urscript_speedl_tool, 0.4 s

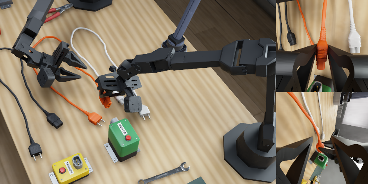R -93 935 791, 88 48 5, 46 -86 23, 40. L -12 968 726, -46 89 7, 82 40 41, 19. Camera 1039, 8 79 61, 100 -10 0

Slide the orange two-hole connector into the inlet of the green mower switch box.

speedl(in_tool([0.024, 0.025, -0.046, 0.02, -0.02, -0.03]), a=5) # right
rq_move(102) # right
speedl(in_tool([-0.078, -0.017, -0.007, -0.61, -0.03, -0.24]), a=5) # left
rq_move(198) # left
